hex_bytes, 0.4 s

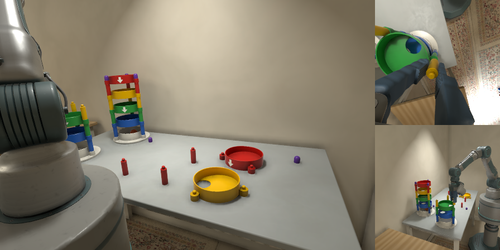R -641 139 878, 0 100 -1, -88 0 -47, 20. Base. Camera 397, -2 28 96, 100 6 0

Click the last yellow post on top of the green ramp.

7E580B822800800800FFF800800800
